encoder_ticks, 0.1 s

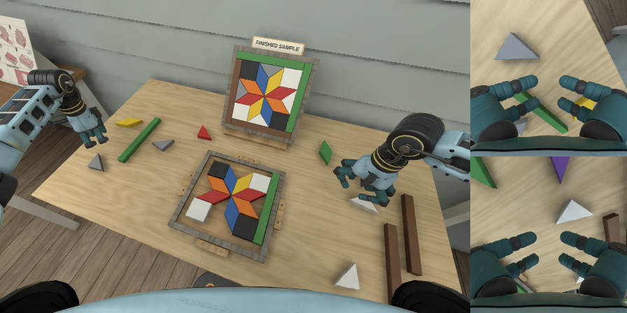R joints 63 86 -77 127 -99 81 -2, 359 -330 75, 0 1 -100, -72 -69 0, 29, tips 19 -23 109, 19 22 110, -19 22 109, -19 -22 109. L joints 61 49 -53 54 -113 90 28, 557 455 52, 0 1 -100, 88 48 0, 25, tips 19 21 109, 19 -21 109, -19 -21 109, -19 21 109. Torso joints 699. Base. Head 0 55. Camera 126 -6 568, 57 0 -82, 0 -100 0
2770,3024,1176,3498,917,2966,2028,29,19,-23,109,19,22,110,-19,22,109,-19,-22,109,2741,2602,1439,2658,758,3066,2363,25,19,21,109,19,-21,109,-19,-21,109,-19,21,109,699,0,0,2048,2048,2674

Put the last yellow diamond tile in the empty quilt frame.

2770,3022,1175,3495,916,2966,2027,28,19,-23,109,19,22,109,-19,22,109,-19,-21,109,2743,2599,1439,2653,757,3066,2361,26,19,20,108,19,-21,109,-19,-20,109,-19,20,108,699,-6,49,1987,2048,2674
